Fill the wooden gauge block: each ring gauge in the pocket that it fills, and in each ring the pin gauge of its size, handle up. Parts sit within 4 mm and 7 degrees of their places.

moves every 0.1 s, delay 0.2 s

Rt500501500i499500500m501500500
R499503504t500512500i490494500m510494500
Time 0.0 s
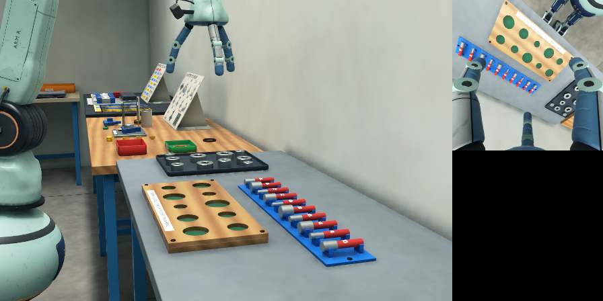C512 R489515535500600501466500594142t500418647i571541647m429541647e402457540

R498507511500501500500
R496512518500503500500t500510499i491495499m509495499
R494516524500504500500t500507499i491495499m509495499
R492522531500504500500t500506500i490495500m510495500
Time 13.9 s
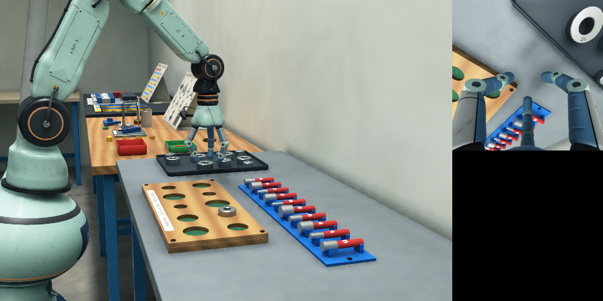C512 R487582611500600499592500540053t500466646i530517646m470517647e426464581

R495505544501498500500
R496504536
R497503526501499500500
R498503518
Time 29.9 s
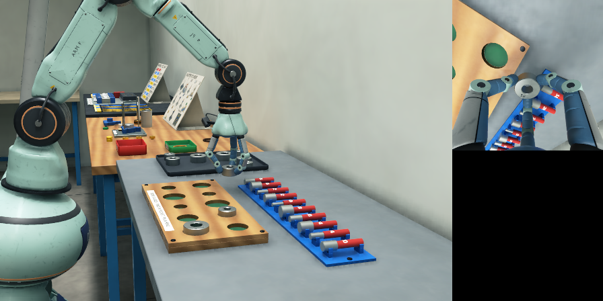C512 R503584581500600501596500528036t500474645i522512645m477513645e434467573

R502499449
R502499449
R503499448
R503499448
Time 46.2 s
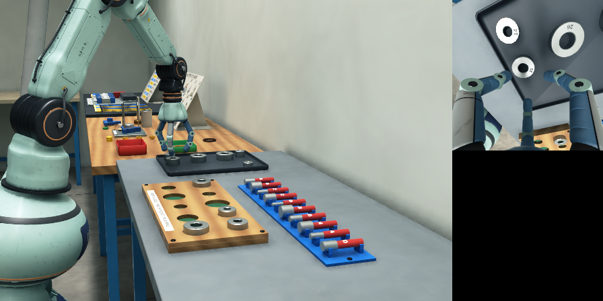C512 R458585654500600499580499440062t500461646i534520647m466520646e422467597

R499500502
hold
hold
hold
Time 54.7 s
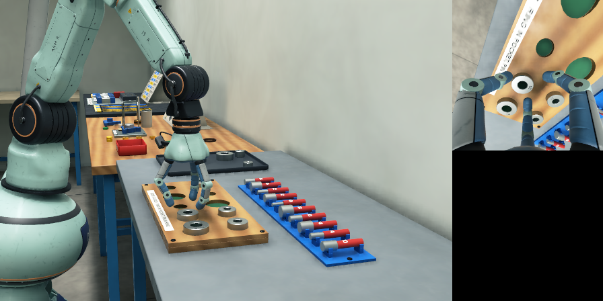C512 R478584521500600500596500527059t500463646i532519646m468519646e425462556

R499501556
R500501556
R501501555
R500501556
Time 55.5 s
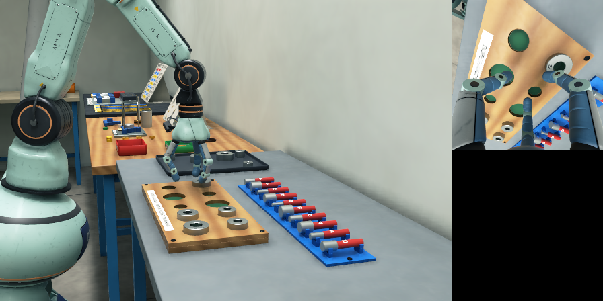C512 R478584568500600499596500527059t500462647i532519646m468519646e417459570

R500501556
R500501556501500499500
R500500556
R501500556
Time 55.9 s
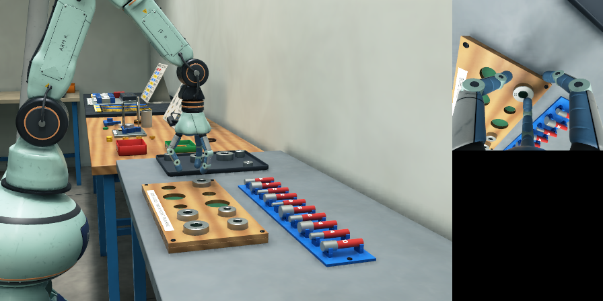C512 R478584592500600499596500527059t500462647i532519646m468519646e419460574

R501501556
R500502556
R500501557
R500501557
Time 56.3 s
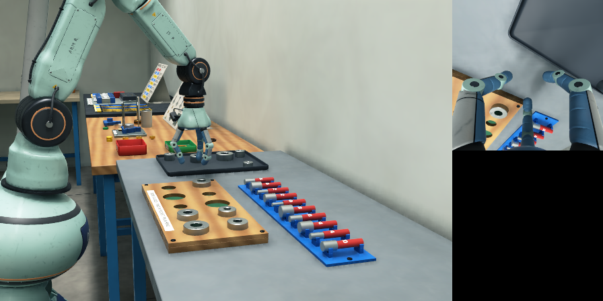C512 R478584617500600499596500527059t500462647i532519646m468519646e423463582

R501501556
R501501556
R500501555
R500501550
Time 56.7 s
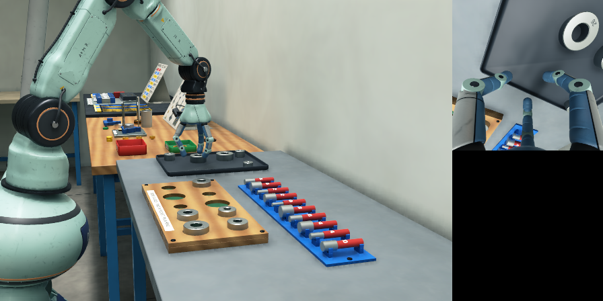C512 R477584641500600499596500527059t500462647i532519646m468519646e428468594

R500501542
R500500530
R500500518
R500500508
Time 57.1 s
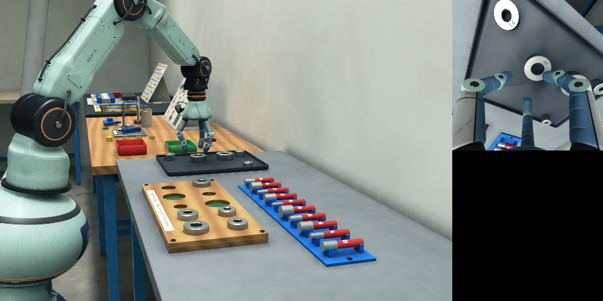C512 R477585663500600499596500527059t500462647i532519646m468519646e431475606

hold
hold
hold
hold
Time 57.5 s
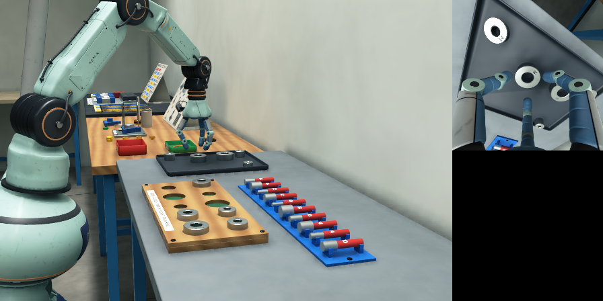C512 R477585668500600500596500527059t500462647i532519646m468519646e432477608

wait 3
R501506500t500496500i504502500m496502500
R501511500
R500516500
R500518500
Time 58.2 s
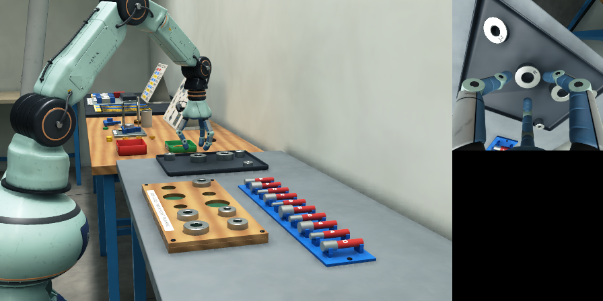C512 R477586668500600500596500527061t500462647i533519646m467519646e432478609

R500516500t500499500
R500512500
R500506500
hold
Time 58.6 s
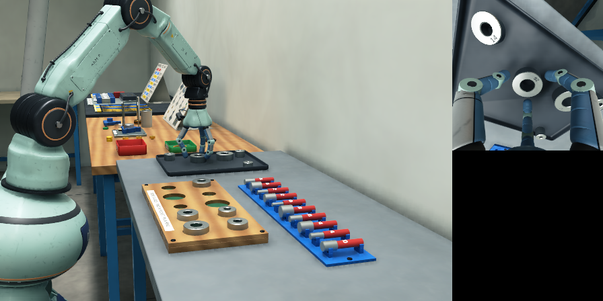C512 R477593668500600500596500527067t500459647i536521646m464521646e434480611

hold
R500500500t500506500i495497500m505497500
R500501500t500503500i497498500m503499500
Rt500511498i486492497m514492497
R500501500t500505500i496498500m504498500
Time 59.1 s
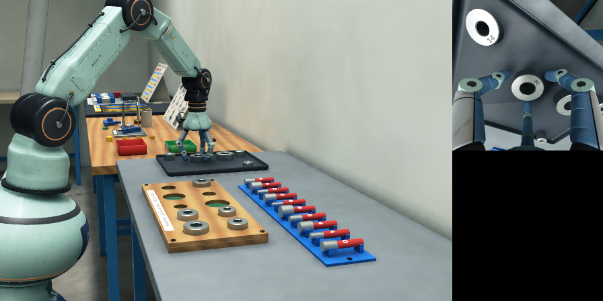C512 R477594668500600500596500527065t500459647i535520646m465520646e434481611

Rt500504500i497498501m503498501
R500500500t500505499i493496499m508496499
R500499500t500516494i479488491m521488491
R500498500t500525490i469482483m532482483
R500494500t500524490i471484484m530483484
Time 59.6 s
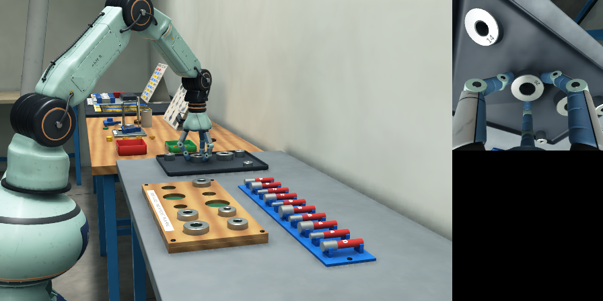C512 R477595668500600500596500527050t500467646i528516646m471517647e434481611

R500488499t500522491i472485485m528483485
R500479495t500521492i473485486m527484486
R499473488i474486487
R497480472t500520492m526484487
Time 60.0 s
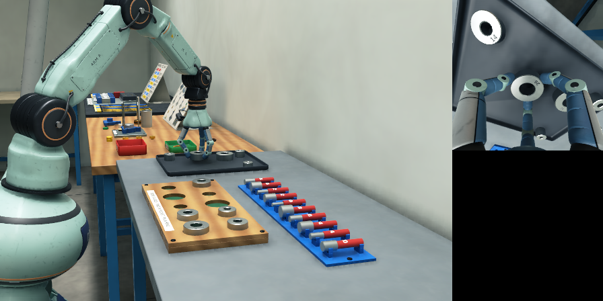C512 R477591667500600500596500527048t500468646i527515646m472517646e434480610

R496492456i475486487
R496497449
R496498449
R496498449
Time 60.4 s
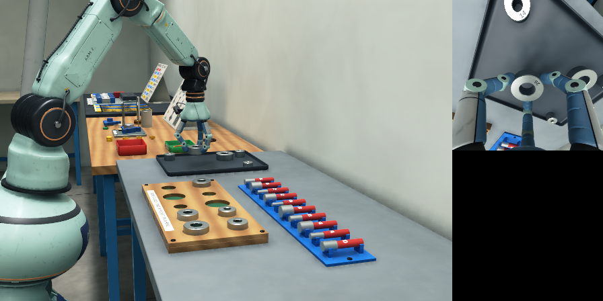C512 R476585653500600501596499527048t500468646i527515646m472516646e430472601

R496498449
R496498449
R496499448
R496499449
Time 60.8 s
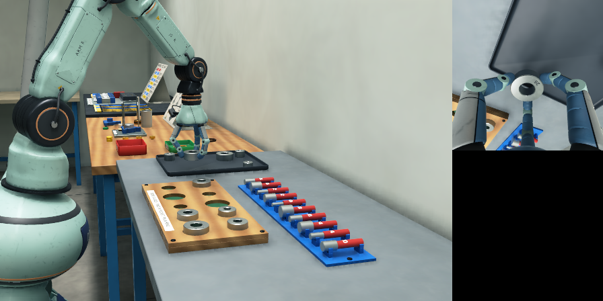C512 R475584630501600501596499527048t500468646i527515646m472516646e425465589

R496498449
R496498449
R496498449
R497498448
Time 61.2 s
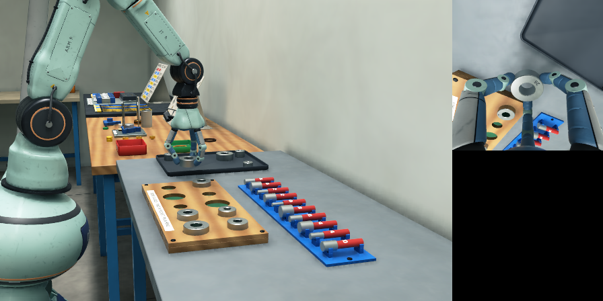C512 R473584608501600501596499527048t500468646i527515646m472516646e419460578

R497499449499500501500
R496499449
R496498449
R496498449
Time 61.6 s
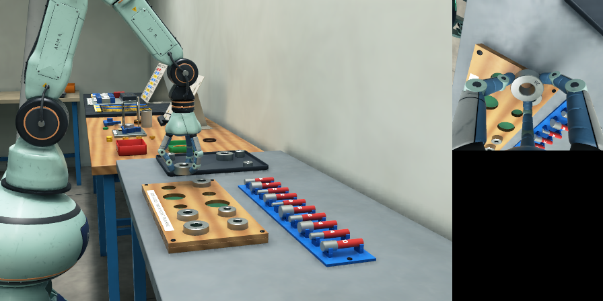C512 R472584585500600501596500527048t500468646i527515646m472516646e413458572

R496499450
R497499456
R498499463
R499499474
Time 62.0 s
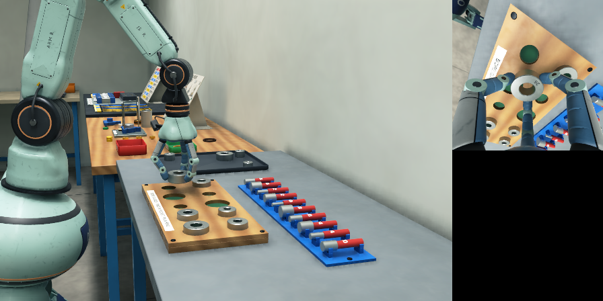C512 R470583563500600501596499527048t500468646i527515646m472516646e410457569

R500499484
R500499493
R500499498t500520493i474487488
hold
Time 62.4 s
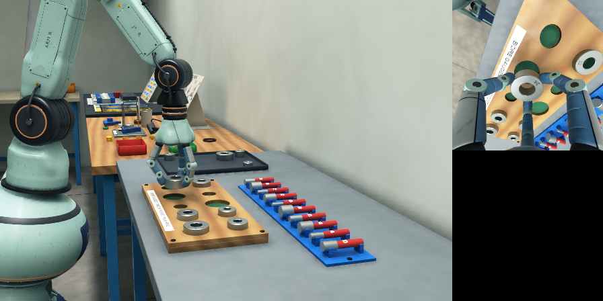C512 R469583553500600501596500527048t500468646i527515646m472516646e411457568

hold
hold
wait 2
R499503502t500519493i475488488m526485487
R497507504
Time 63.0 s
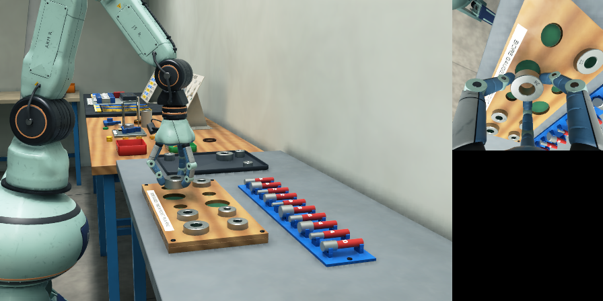C512 R469583553500600500596500527048t500467646i527515646m472516646e411457568

R497510504
R498512503
R499511502
R499508501
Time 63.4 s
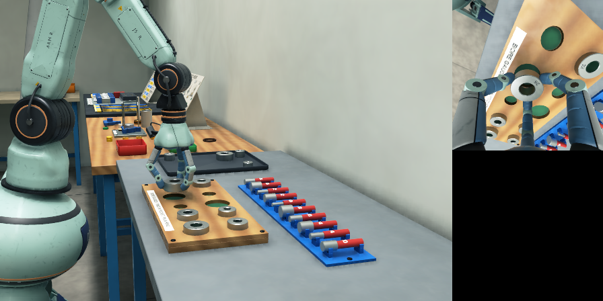C512 R468586554500600500596500527048t500467646i526516646m472516646e413458567

R500506500
R500505500
hold
R500500500
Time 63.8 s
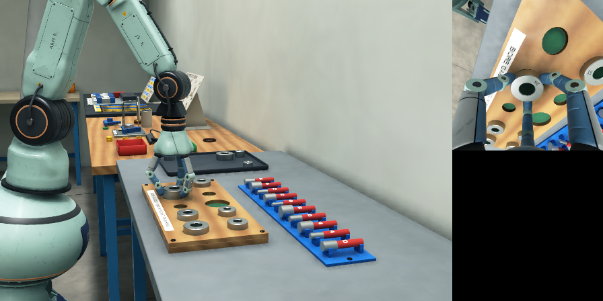C512 R468590555500600500596500527048t500467646i526516646m472516646e416459567

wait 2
Rt500510497i487493495m514492495
Rt500501500i499500500m501500500
Rt500498500i502501500m498501500
R500498500t500496500i503502500m497502500
R500494500t500493500i507505500m493504500
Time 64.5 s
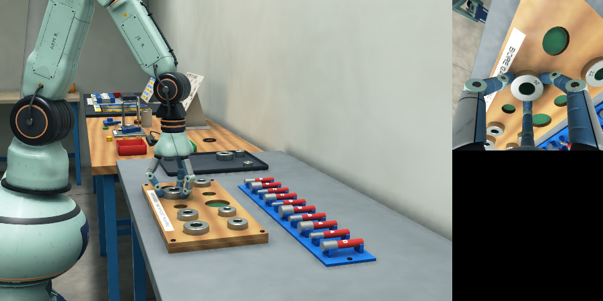C512 R468591555500600500596500527051t500466646i528516646m471517646e417459567

R500489502t500493500i507504500
R502484511t500496500
R506482523
R510488537i501501501
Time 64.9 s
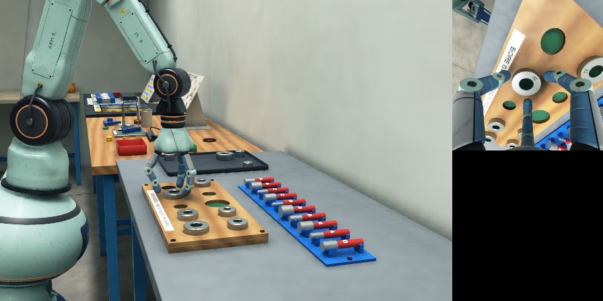C512 R468587556500600500596500527065t500459646i534520646m465520646e414458567

R513497547
R514501551
R514501553
R514501553
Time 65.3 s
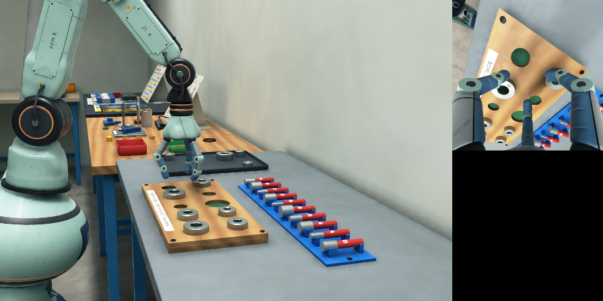C512 R473583573500600499596500527068t500458646i536521647m464521646e412457570

R514501554
R514501553
R514501552
R514501553501500499500
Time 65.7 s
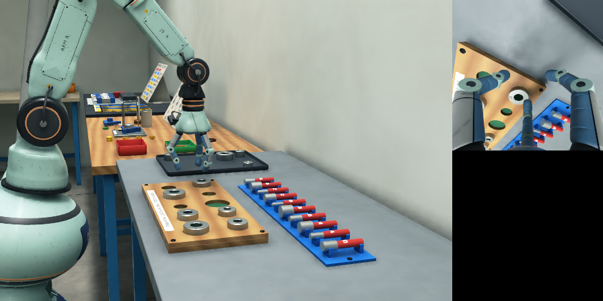C512 R478584596500600499596501527068t500458646i536521647m464521646e419460575

R514501553
R514502553
R515502553
R514501553
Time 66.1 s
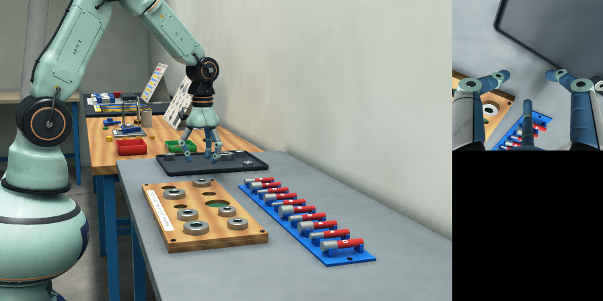C512 R484584619500600499596500527068t500458646i536521647m464521646e426464583

R514501553
R514501552
R514501552
R514501552
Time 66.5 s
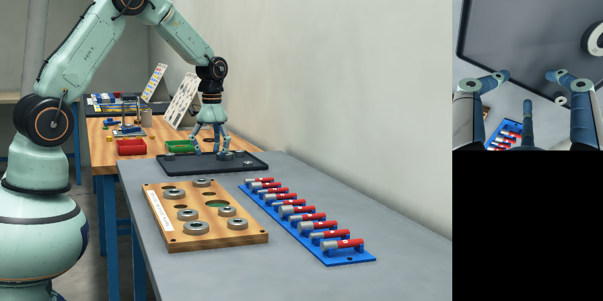C512 R490584643500600499596500527068t500458646i536521647m464521646e434472595

R514501552
R512501546
R510501538
R507501527
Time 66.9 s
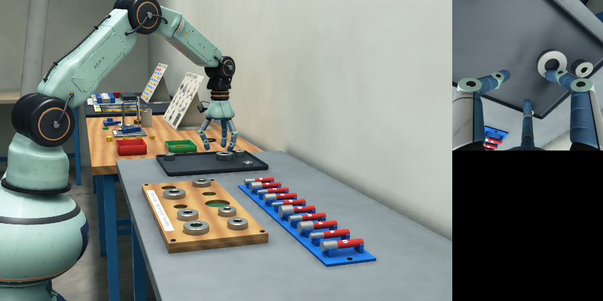C512 R496585665500600499596500527068t500458646i536521647m464521646e440483608

R505501516
R502500508
hold
hold
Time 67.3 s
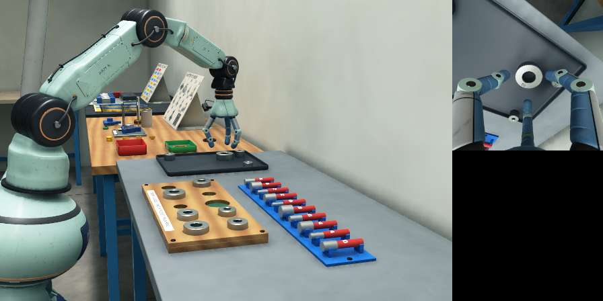C512 R499585676500600500596500527068t500458646i536521647m464521646e443492616

hold
hold
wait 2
R501505500t500498501i502501500m498501501
R501511500
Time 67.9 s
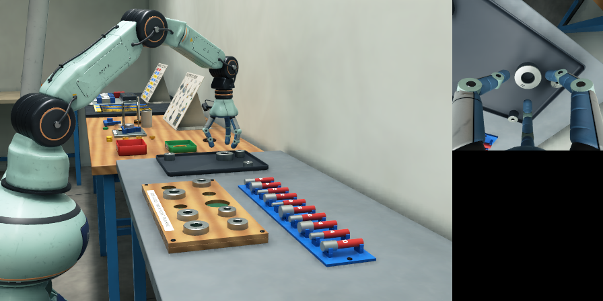C512 R499585676500600500596500528068t500458646i536521647m464521646e443492616

R501516500t500499500
R501518500i501500500
R500516500
R500511500
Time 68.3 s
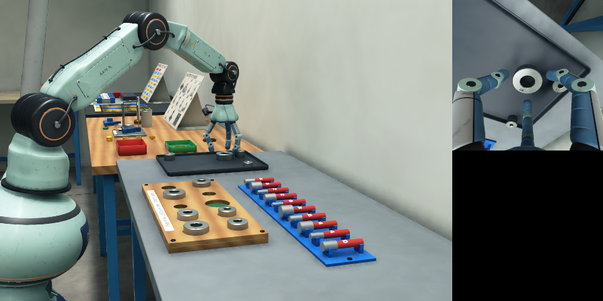C512 R499590676500600500596500528071t500457647i537522647m462522647e444494617

R500506500
hold
hold
hold
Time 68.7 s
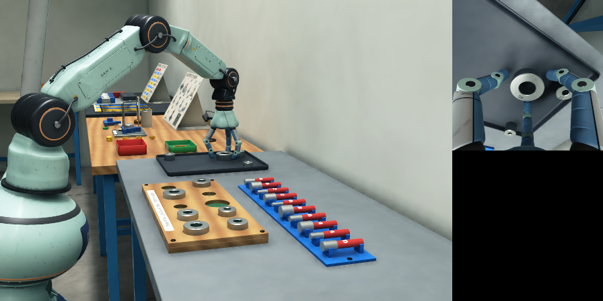C512 R499594676500600500596500527071t500457647i538522647m462522647e445496618

R500501500t500512500i490494500m511494500
Rt500507499i491495498m509495498
R500501500t500503500i497498500m503498500
R500501500t500501500i498499500m502499500
Rt500513497i486492496m515491495
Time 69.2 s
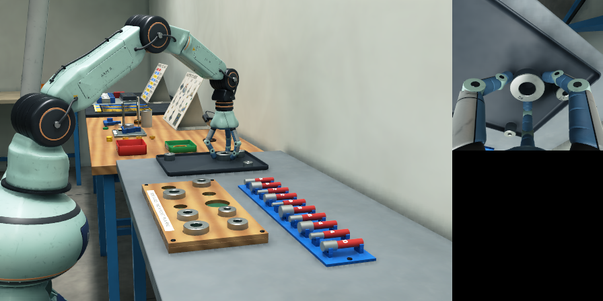C512 R499595676500600500596500528056t500464646i530518646m469518646e445496618

R500499500t500523492i473485488m527484487
Rt500527489i468482483m533481482
R500497500t500525490i471483485m530482485
R500492500t500523491i472483486m528484486
R500486499t500522492i474484487m527484487
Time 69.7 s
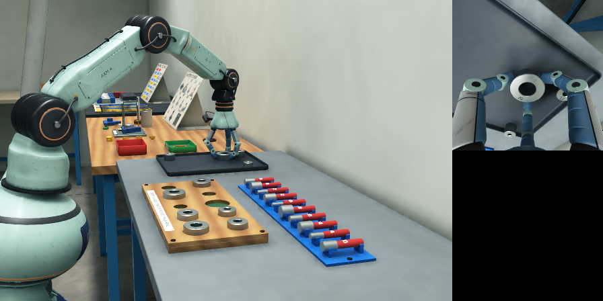C512 R499595676500600500596500528051t500466646i528517646m471517646e445496618

R499478493m526485488
R499473483t500521492
R499481466i475485488m525485489
R499492451t500521493
